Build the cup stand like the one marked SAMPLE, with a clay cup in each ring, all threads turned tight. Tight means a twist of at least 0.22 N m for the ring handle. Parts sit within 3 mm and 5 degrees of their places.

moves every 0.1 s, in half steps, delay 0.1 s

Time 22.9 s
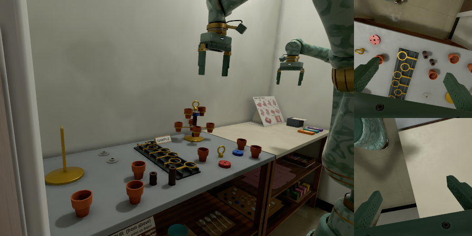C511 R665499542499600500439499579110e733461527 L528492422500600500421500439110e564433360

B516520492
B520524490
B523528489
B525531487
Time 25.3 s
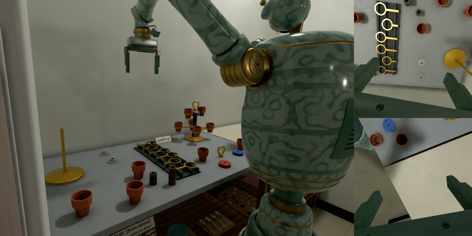C511 R617499548500600500452499588110e682461523 L463492450500600500413500451110e490433383

E521499
E550497
E577495
E588494
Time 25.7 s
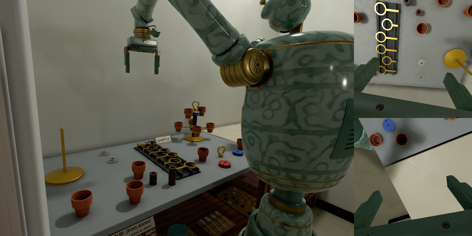C511 R617499548500600500452499588110e682461523 L463492450500600500413500451110e490433383

E575495
hold
hold
hold
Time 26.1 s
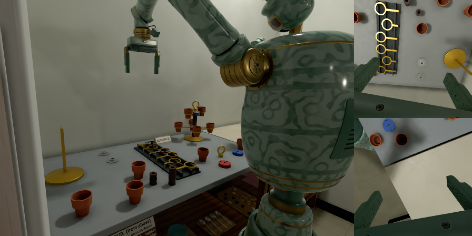C511 R617499548500600500452499588110e682461523 L463492450500600500413500451110e490433383

hold
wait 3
L500500498
L491500491500500502500
L475502472500502504500
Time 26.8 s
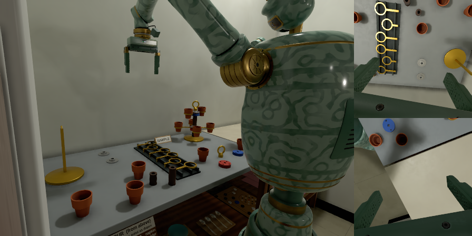C511 R617499548500600500452499588110e682461523 L463492450500600500413500451110e490434383

L453504450499502506500
L435512428497504508500
L423524409495506509500
L420538391493510509500
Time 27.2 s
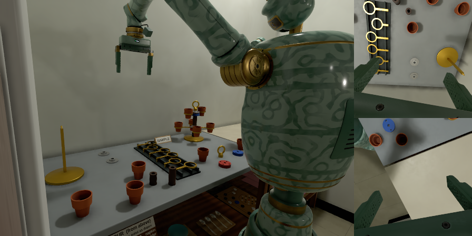C511 R617499548500600500452499588110e682461523 L454493441496600499412496453110e488437376

L419556381489514507500
L423578381484520503500
L430598390480526502500e475596452
L441614407476534500500e471612465
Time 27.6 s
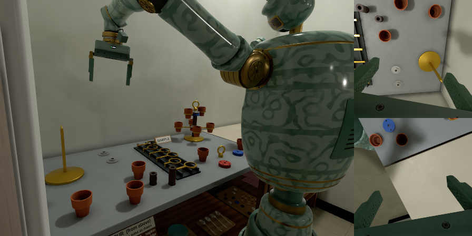C511 R617499548500600500452499588110e682461523 L436507415492599492407490465110e483457360

L454622434472544499500e467618487
L463624465468552497500e465616511
L470614501464560497500e463610534
L473596533462564500500e465602551
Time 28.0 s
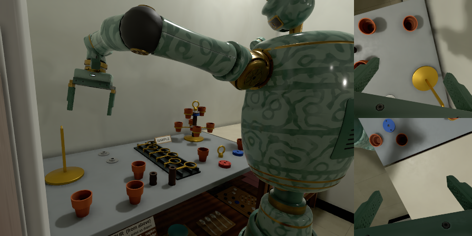C511 R617499548500600500452499588110e682461523 L427532403489596476401489499110e476480361

L473572559462568506500e468584567
L473546579461568510500e472568583
L473514597461566514500e476546589
L475492601463562517500e480532590
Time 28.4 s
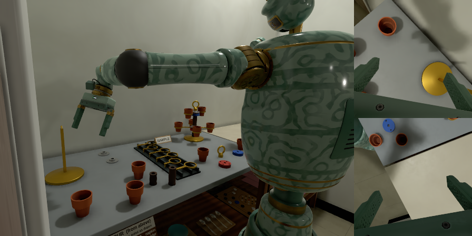C511 R617499548500600501452499588110e682461523 L421546416471587460412493547110e470495377

L477474601466556519500e487516580
L484464588470546521500e491506571
L487460576476536520500e493498559
L491464557481526516500e496496547
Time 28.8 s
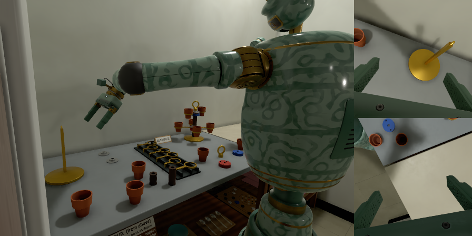C511 R617499548500600500452499588110e682461523 L417542434448574456433497575110e468497389

L495474537487516511500e499496528
L499486516495508507500
hold
hold
